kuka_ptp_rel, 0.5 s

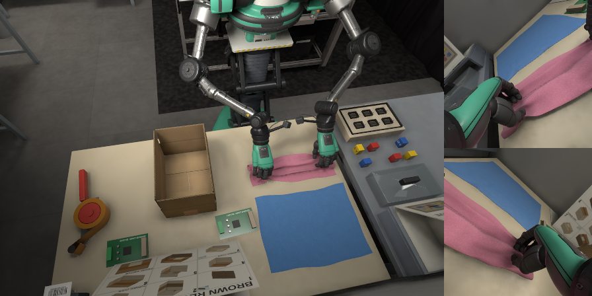R joints 45 26 -54 82 19 -63 48, 588 -113 815, 2 0 -100, 100 0 2, 12, tips 16 36 123, 20 61 124, 4 64 124, -12 60 122, -28 62 109. L joints 55 33 -72 85 24 -59 61, 580 112 815, 5 0 -100, -100 0 -5, 21, tips 16 -32 123, 20 -68 125, 4 -67 125, -12 -63 122, -27 -65 109. Torso joints 298. Base. Camera 983 -354 1711, -50 9 -86, 17 99 0

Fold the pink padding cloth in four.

R: PTP_REL {A1 0.07, A2 0.28, A3 0.25, A4 0.92, A5 -0.19, A6 -0.27, A7 0.16}
R: GRIP(17.1)
R: SET_thumb({thumb_x 0.2, thumb_y -0.9, thumb_z 0.2})
L: PTP_REL {A1 0.18, A2 0.32, A3 0.35, A4 0.89, A5 -0.45, A6 -0.22, A7 0.28}
L: GRIP(22.6)
L: SET_index({index_x -0.1, index_y -1.0, index_z -0.3})
